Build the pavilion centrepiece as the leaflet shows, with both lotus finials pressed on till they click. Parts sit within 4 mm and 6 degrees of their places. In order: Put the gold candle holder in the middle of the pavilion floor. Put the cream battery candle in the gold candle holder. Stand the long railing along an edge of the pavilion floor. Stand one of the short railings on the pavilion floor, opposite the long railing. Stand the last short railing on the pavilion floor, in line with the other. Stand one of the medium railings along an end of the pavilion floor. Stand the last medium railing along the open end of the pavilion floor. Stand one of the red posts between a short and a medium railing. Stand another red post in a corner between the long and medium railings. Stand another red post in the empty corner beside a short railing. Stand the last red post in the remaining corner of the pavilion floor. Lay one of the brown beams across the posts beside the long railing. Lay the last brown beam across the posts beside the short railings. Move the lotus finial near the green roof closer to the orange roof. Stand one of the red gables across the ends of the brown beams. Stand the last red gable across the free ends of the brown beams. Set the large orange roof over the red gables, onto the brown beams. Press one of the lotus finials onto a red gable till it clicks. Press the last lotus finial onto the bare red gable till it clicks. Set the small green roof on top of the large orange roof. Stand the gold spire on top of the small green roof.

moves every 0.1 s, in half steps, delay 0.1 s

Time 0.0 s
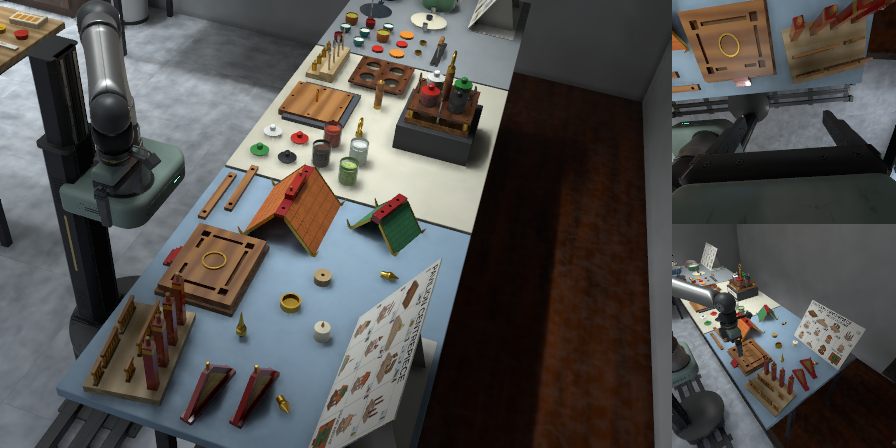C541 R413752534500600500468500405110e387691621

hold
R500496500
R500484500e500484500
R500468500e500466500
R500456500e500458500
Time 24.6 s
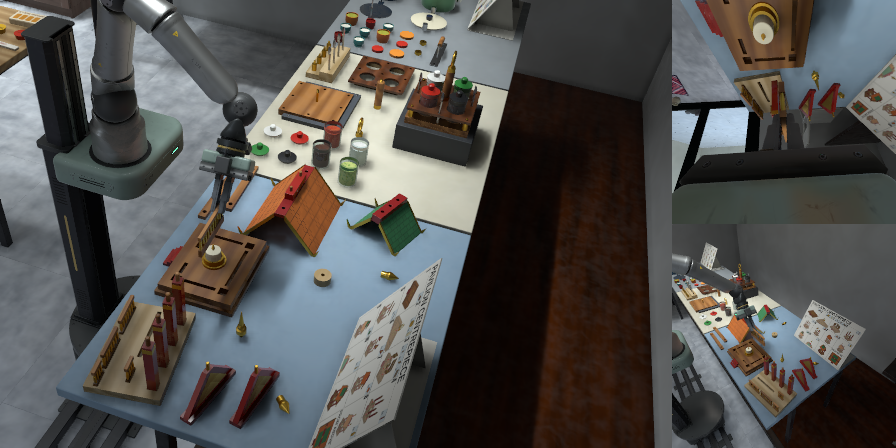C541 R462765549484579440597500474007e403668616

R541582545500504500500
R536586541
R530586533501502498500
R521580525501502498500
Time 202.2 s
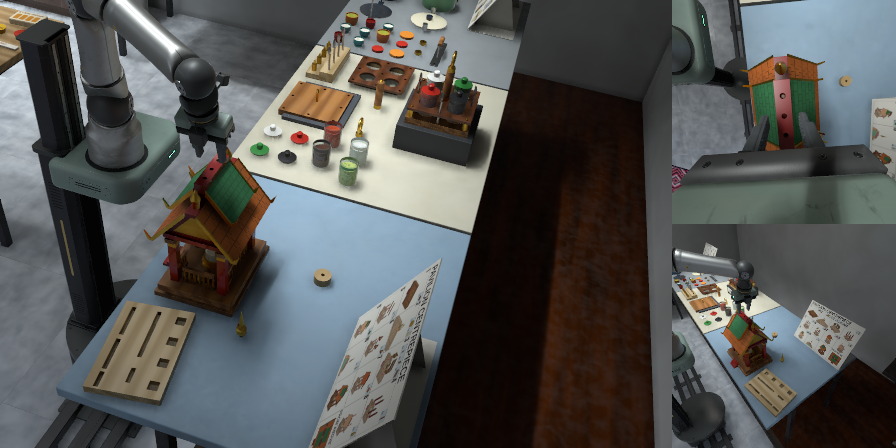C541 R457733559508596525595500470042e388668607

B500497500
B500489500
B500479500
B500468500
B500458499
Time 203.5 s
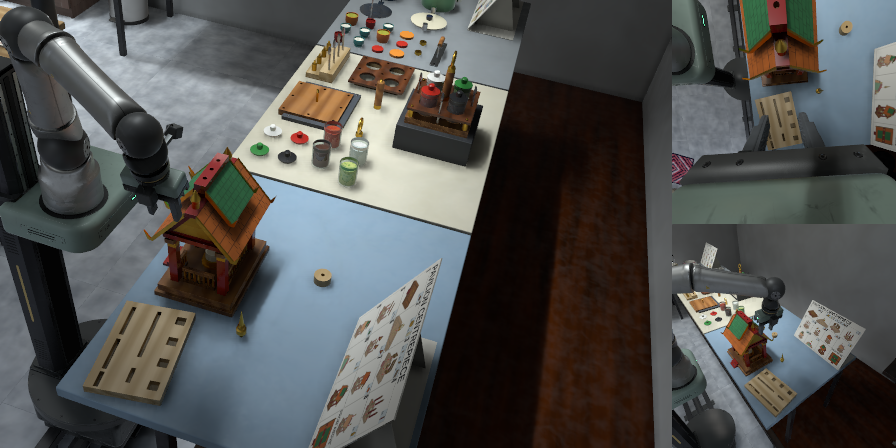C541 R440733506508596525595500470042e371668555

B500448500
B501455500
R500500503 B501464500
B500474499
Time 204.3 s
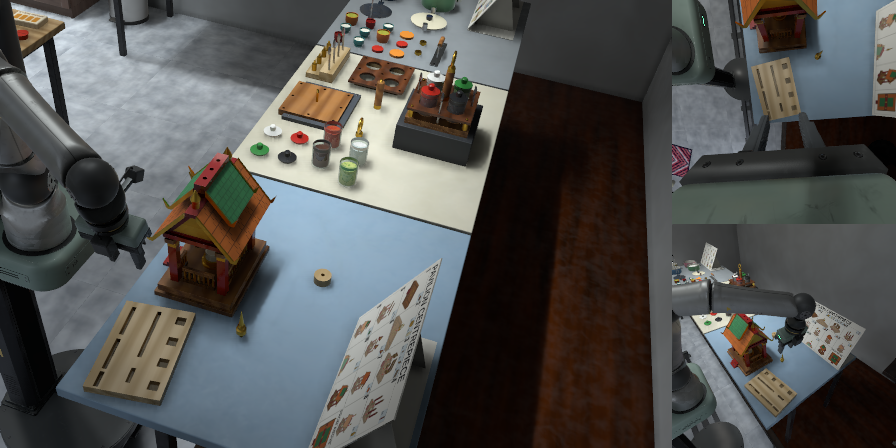C541 R430733477508596525595500469042e361668525

hold
hold
hold
R514516509
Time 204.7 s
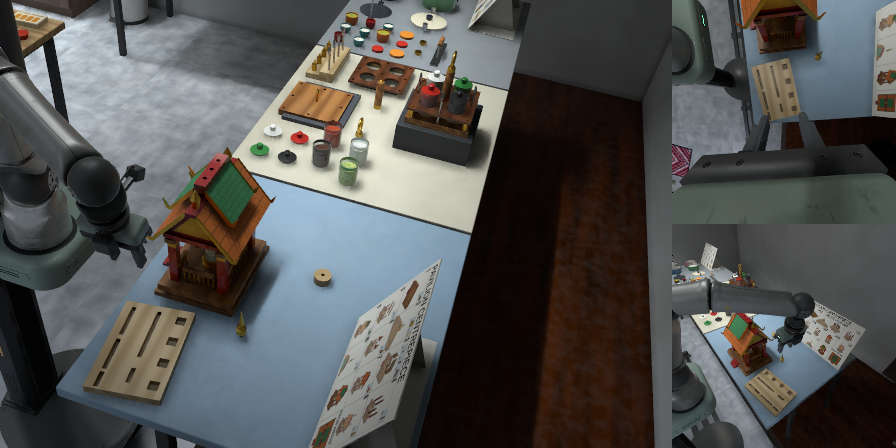C541 R430733477508596525595500469042e361668526

R529536519503500500500
R543554526504500498500
R552566531505500497500
R558574536505500497500
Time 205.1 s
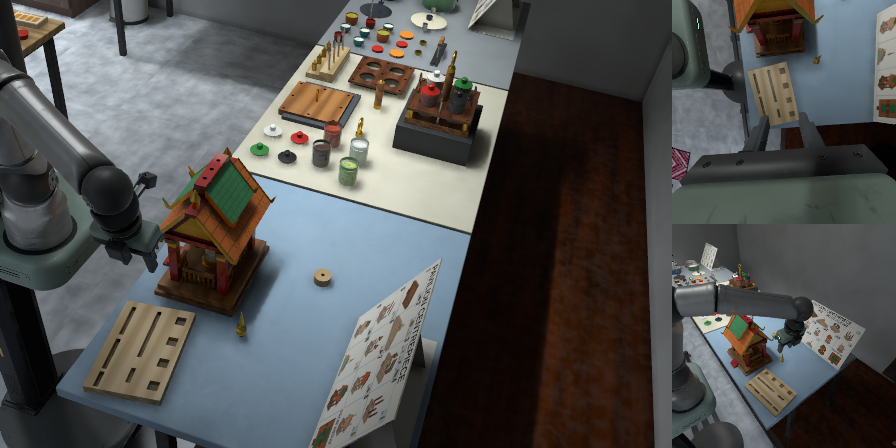C541 R435740481509596527595500469042e363669523

R560576538504502498500
R560576538506502500500
R560576538507500498500
R561574536505500497500
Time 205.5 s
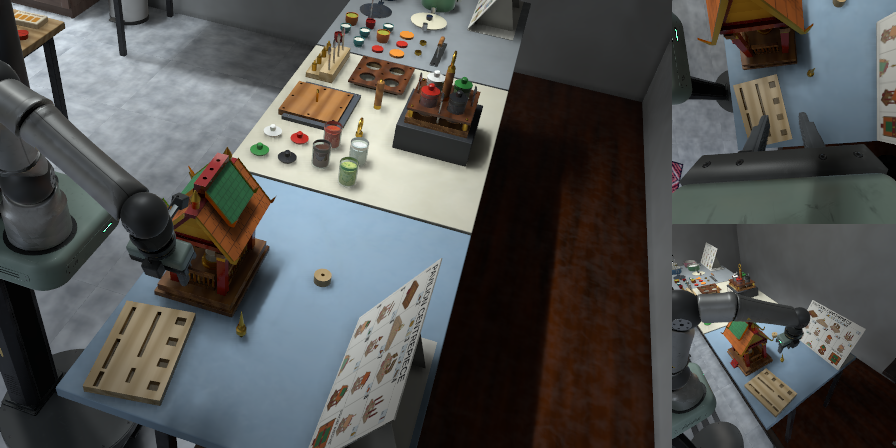C541 R448756489510595531595501469042e369673516

R560574538505502497500
R560576538505502497500
R560576538505500497500
R560574538504500498500
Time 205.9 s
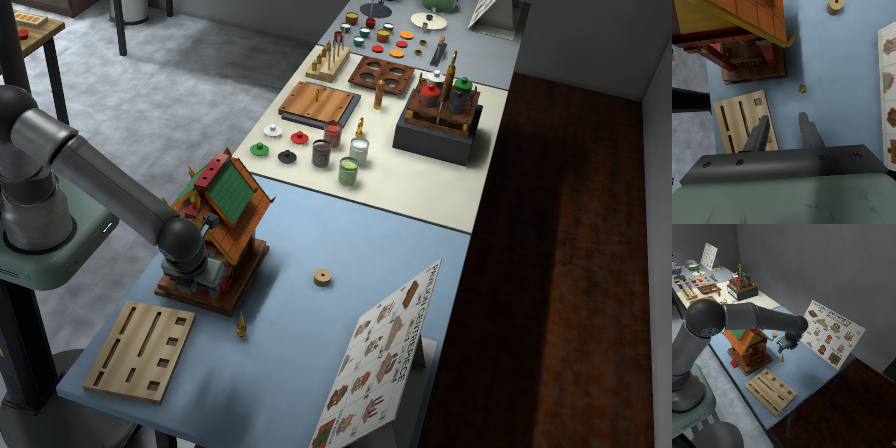C541 R462773497511593536595500468042e379681507

R558574536504502498500
R554574532505502497500
R546568529
R529554519501500498500
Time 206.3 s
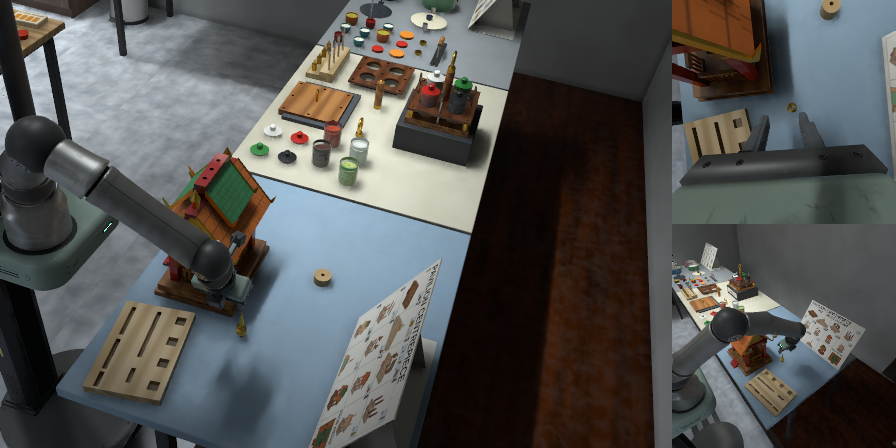C541 R474790505513591539595501468042e391691500

R512538508
R501520498
R500506500
hold
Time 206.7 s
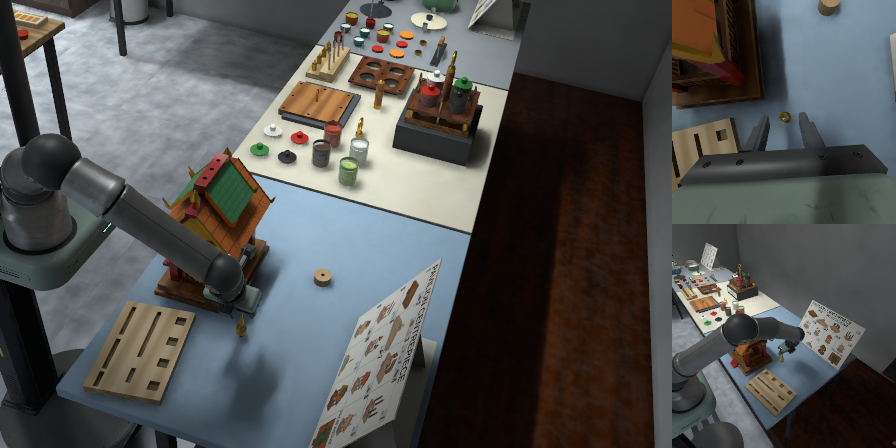C541 R478799508513591540595500468042e396696498

hold
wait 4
R500500503
hold
R500500500
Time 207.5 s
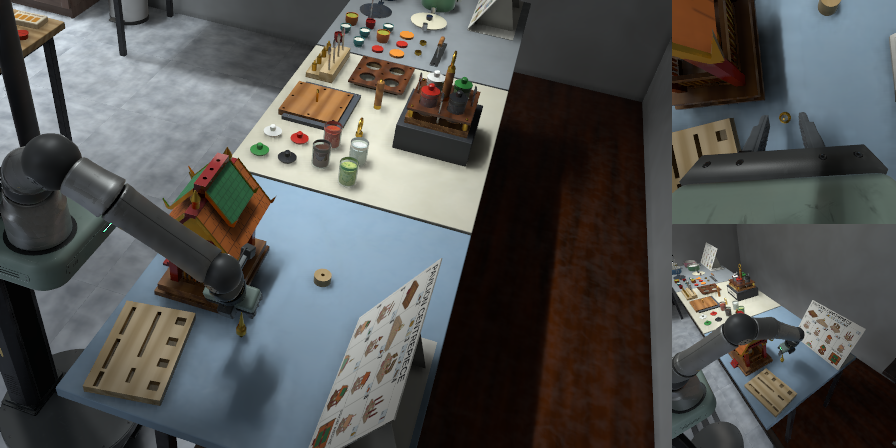C541 R478799508513591540595500468042e396696498

hold
R500510500
R500530500
R500548500
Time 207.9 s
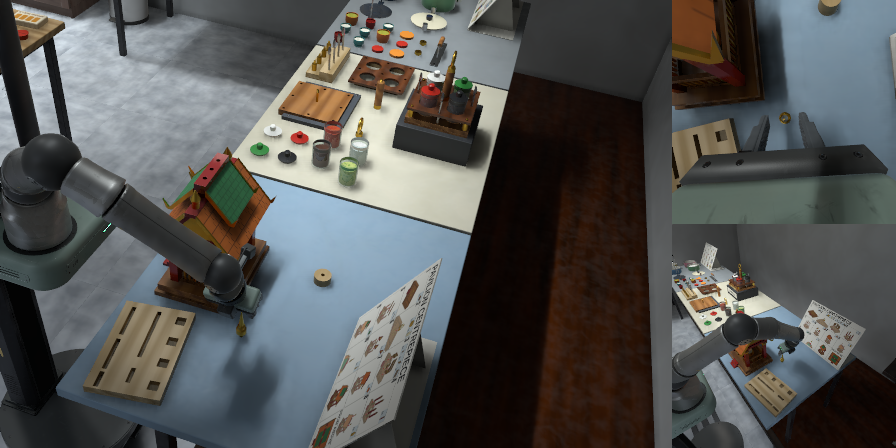C541 R478799508513591540595500468042e396697498

R500560500
R500558500
R500544500
R500528500
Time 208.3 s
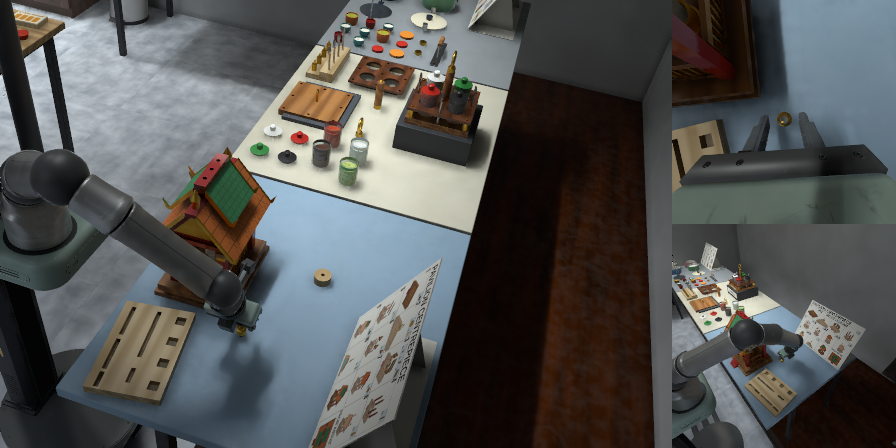C541 R478811508513591540595500468042e399703495

R500514500
R500506500
hold
hold
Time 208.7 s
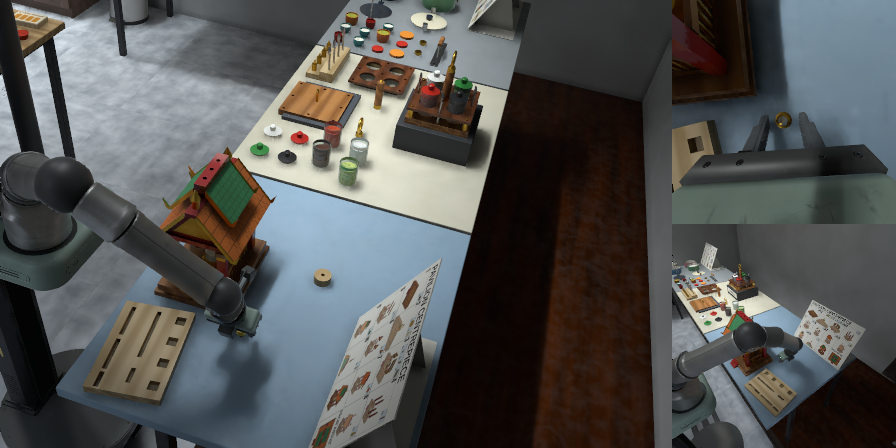C541 R478815508513591540595500468042e401705494

R498500499500500500460
R498500499500500500460
R500500500500500500472
hold
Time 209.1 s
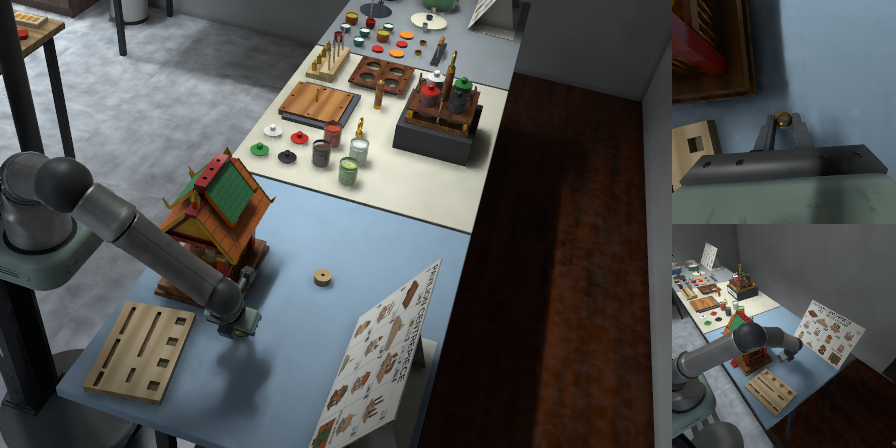C541 R478815508513591540595500468023e401705494

hold
hold
R500474500
R500446500
R500418500
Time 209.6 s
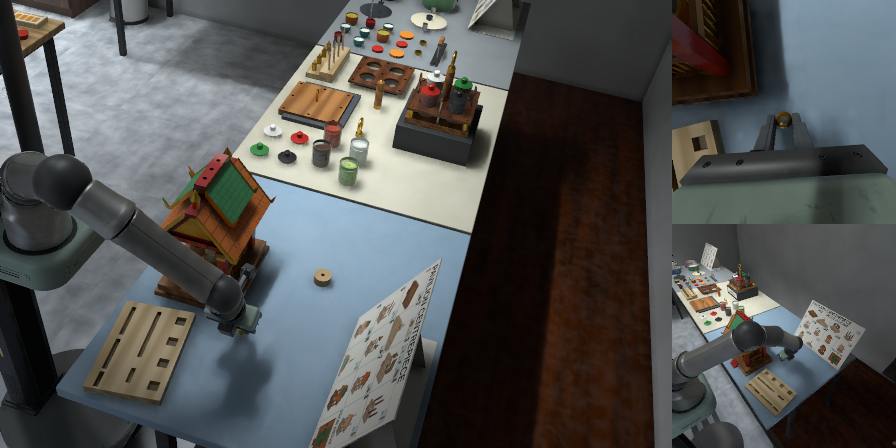C541 R478812508513591540595500468023e400704494

R500402503
R496392507
R495390512
R494392513
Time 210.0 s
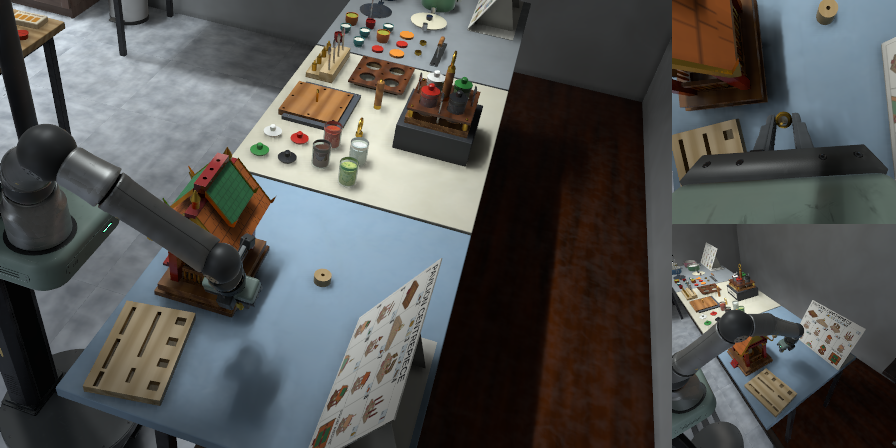C541 R478790509514591540595500468023e394693500

R494392516
R493392518
R491392523
R486398538
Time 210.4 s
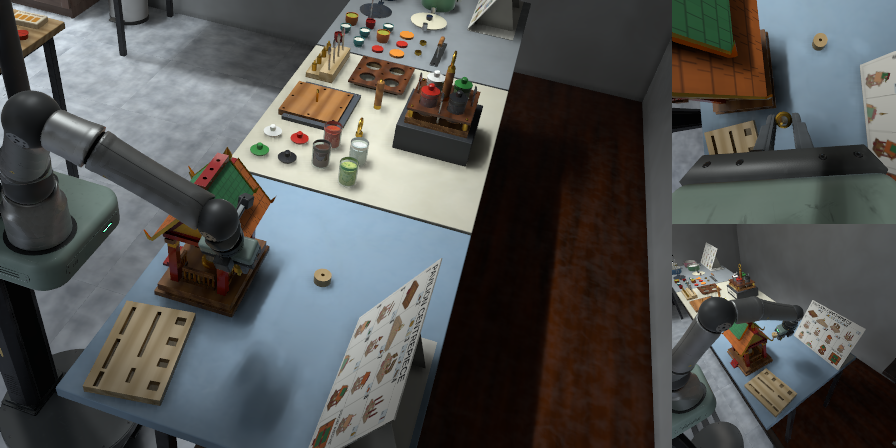C541 R476766513514591540595500468023e387682509

R480406548
R475414560500498500500
R470420569
R468428578502498501500
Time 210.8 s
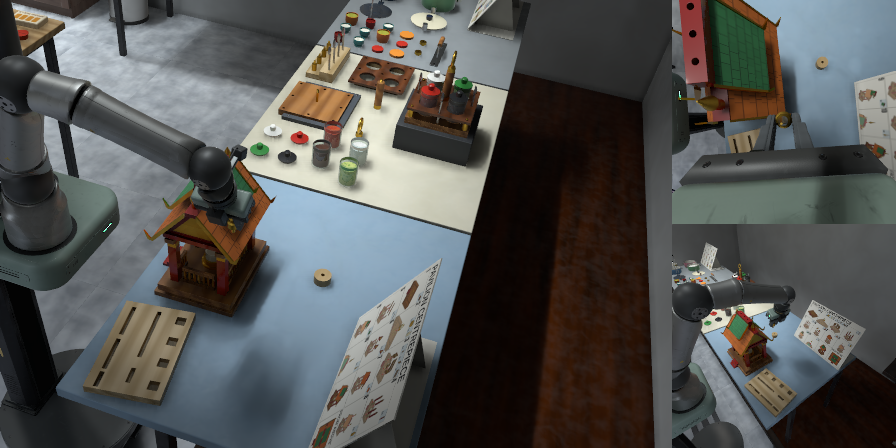C541 R471745524514591539595499468023e379673521

R467434582
R465442585502498501500
R463448590
R462468591500498500500
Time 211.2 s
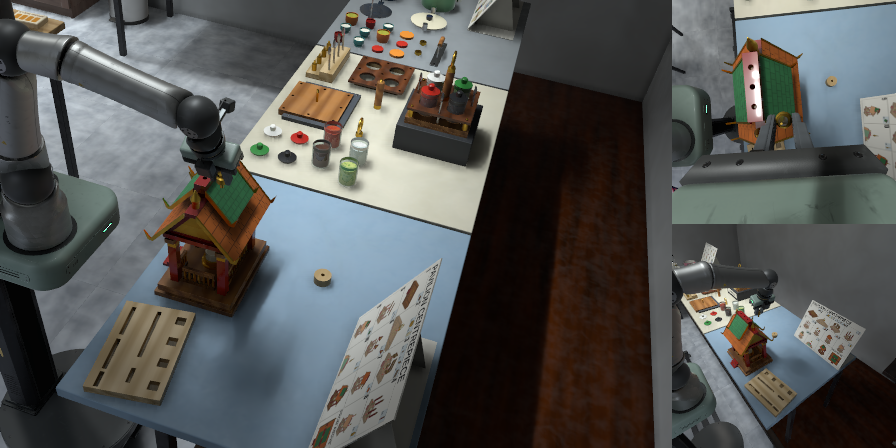C541 R463731543513591540595500469023e370665539

R465490585
R476512559
R488524527
R496518507
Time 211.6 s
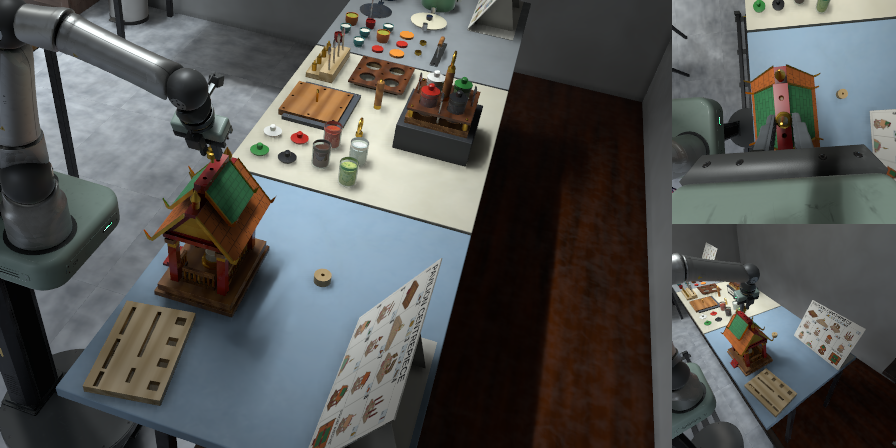C541 R457730558513591540595500470023e364662557

hold
hold
R501500498
hold
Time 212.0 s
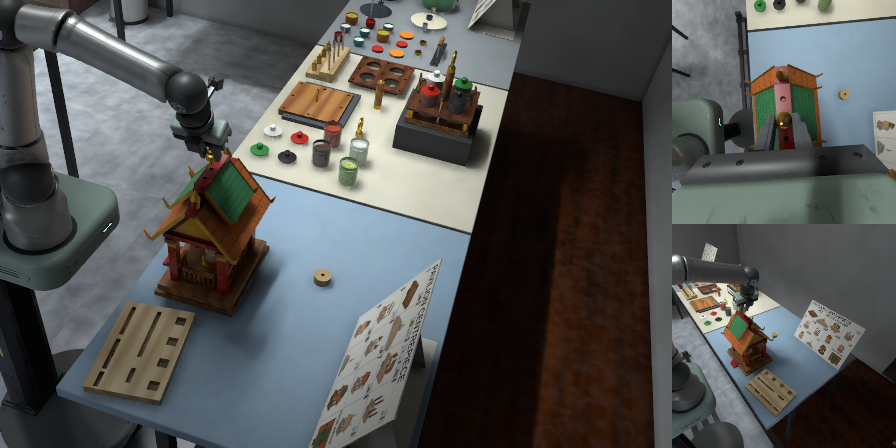C541 R457732559513591540595500470023e363662558

hold
R500508500
R498516499
R498520499
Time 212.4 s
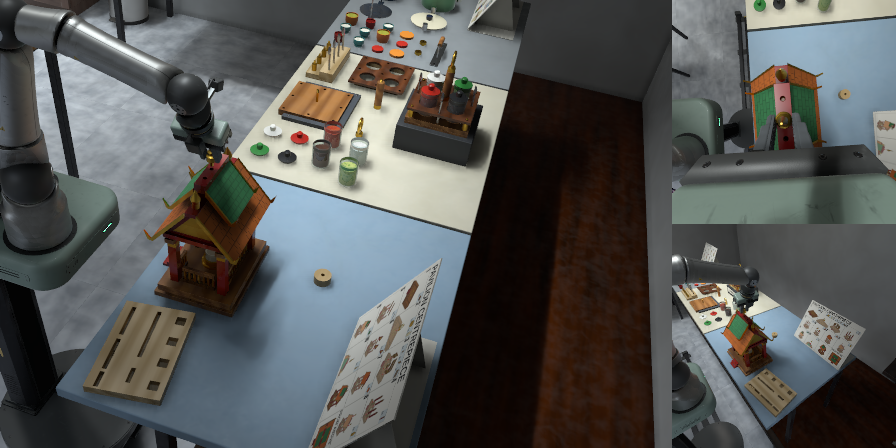C541 R457733558513591540595500470023e364662557

R500520500
R500522500
R500522500
R500516500
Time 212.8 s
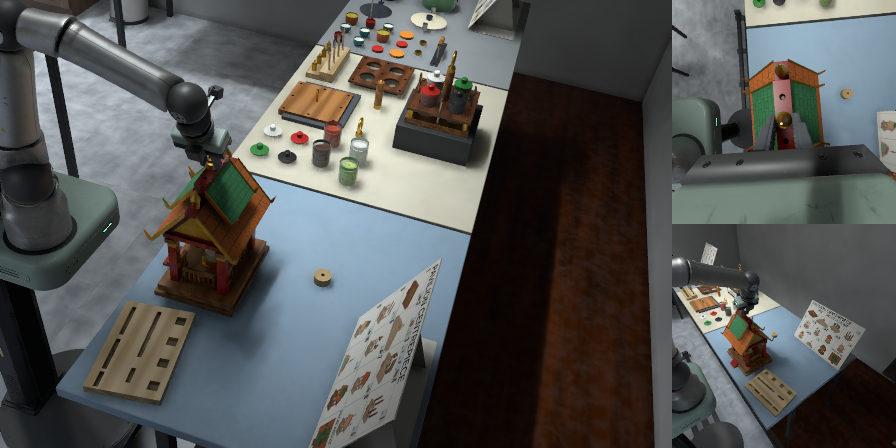C541 R457738558513591540595500470023e364662556

hold
hold
R500502500499500502515
hold
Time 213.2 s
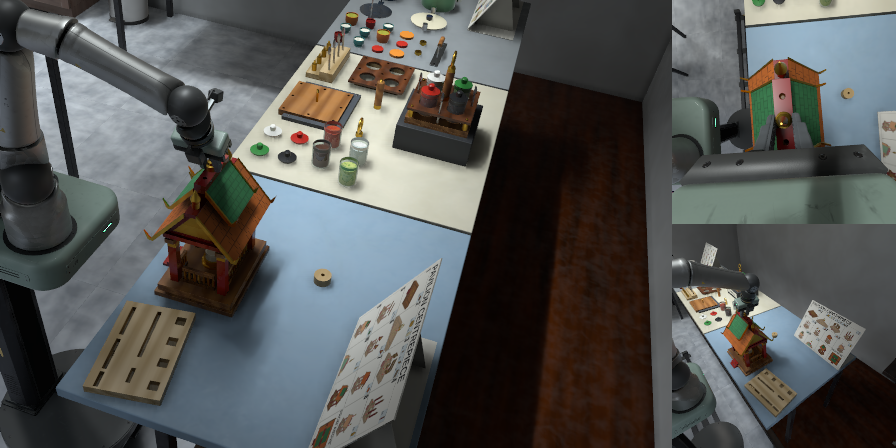C541 R457739558513591540595500470023e364662555

hold
hold
hold
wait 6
Re502500507
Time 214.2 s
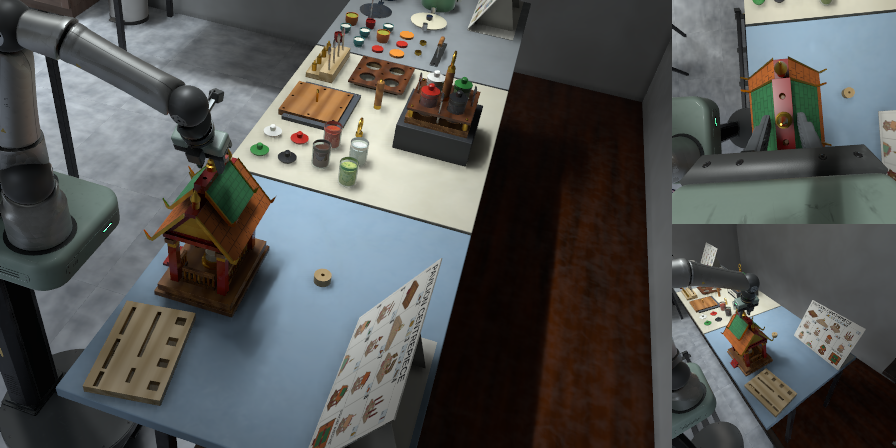C541 R457739558512591540595500470038e365662555

hold
hold
hold
hold
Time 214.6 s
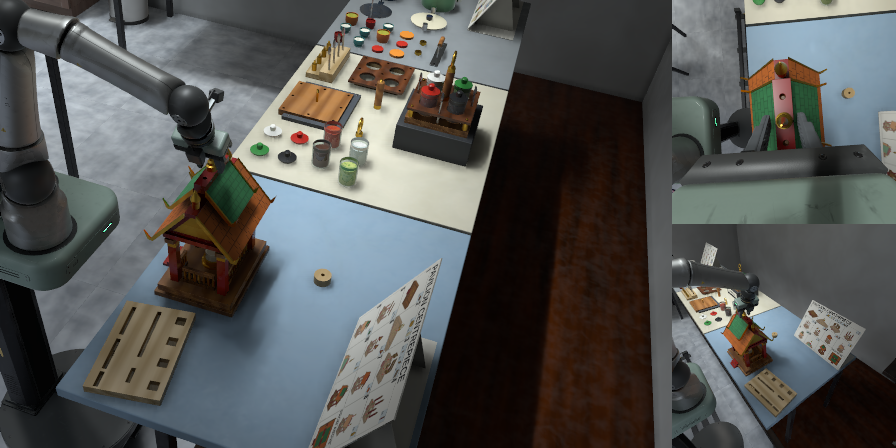C541 R457739559512591540596500470038e365662556

hold
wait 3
Re502500507
hold
R502494501
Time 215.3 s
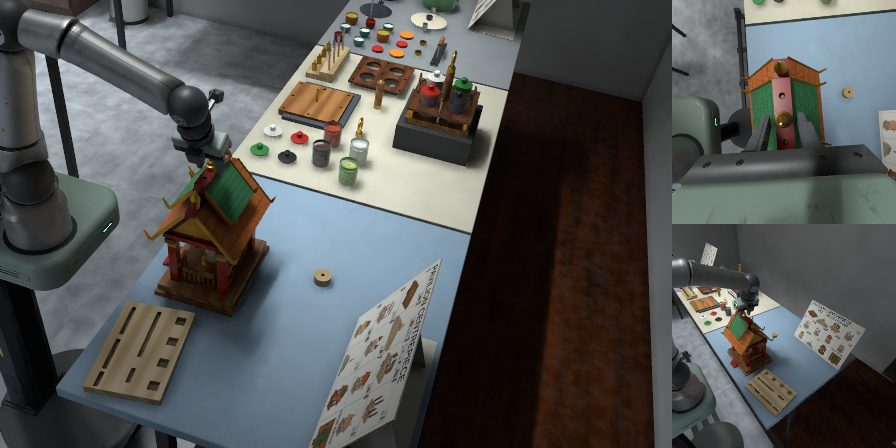C541 R457739558512591540595500470038e365662556

R500474500
R500452497
R500424500
R496408502
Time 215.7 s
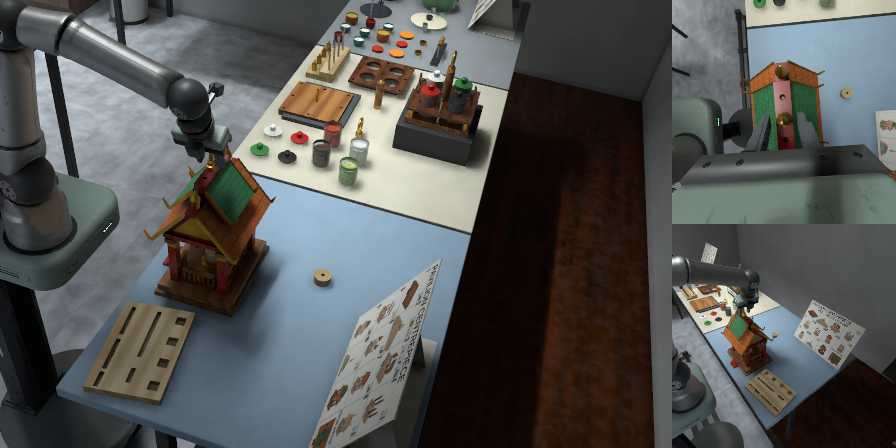C541 R457734558512591540595500470038e364662557

R474412509e465498504
R449428520e442498503
R416438531
R392450534
